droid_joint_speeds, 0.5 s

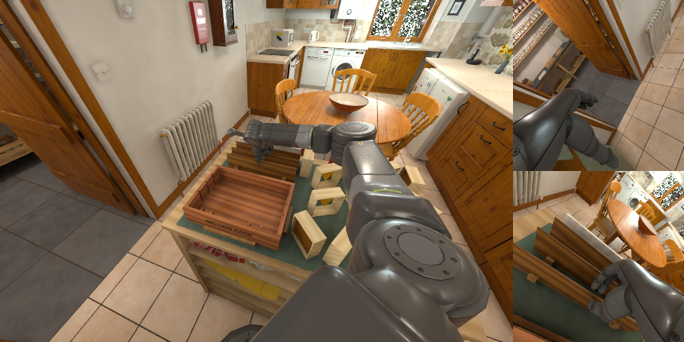R joints 80 57 -92 77 49 -74 88, 553 -488 103, 0 0 -100, 51 -86 0, 18, tips 15 30 125, 24 63 125, 6 63 125, -10 40 66, -21 39 60. L joints -15 128 37 75 118 -77 9, 459 428 531, 0 0 -100, -100 0 0, 96, tips 15 12 123, 21 -106 124, 4 -106 125, -13 -107 122, -28 -104 102. Torso joints 366. Base. Head -40 41. Camera 58 -54 615, 57 -48 -66, -64 -77 0

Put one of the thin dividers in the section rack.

[-0.04, -0.01, 0.00, -0.02, -0.02, 0.04, 0.02, 0.83, 0.000, 0.002, -0.001, 0.000, -0.002, 0.000, 0.000, 0.000, 0.000, 0.000, 0.000, 0.000, 0.000, 0.000, 0.000, 0.00, 0.00, 0.00, 0.00, 0.00, 0.00, 0.00, 0.00, 0.000, 0.000, 0.000, 0.000, 0.000, 0.000, 0.000, 0.000, 0.000, 0.000, 0.000, 0.000, 0.000, 0.000, 0.000, 0.000, 0.000, 0.000, 0.000, 0.00, 0.00]
